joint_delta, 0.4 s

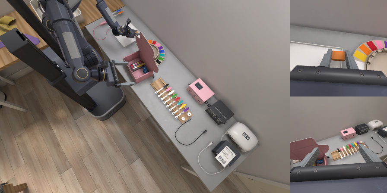R joints 99 -28 -16 127 67 77 67, 155 -491 428, 81 -37 -45, -43 -90 -3, 110. L joints -15 75 16 95 42 -56 132, 582 -54 76, 80 -6 -59, -7 -100 0, 35. Torso joints 570. Base. Camera -30 -807 1063, 24 25 -94, 73 -68 0

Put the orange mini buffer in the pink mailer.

R500499501499500500502500 L413470555593629394527496
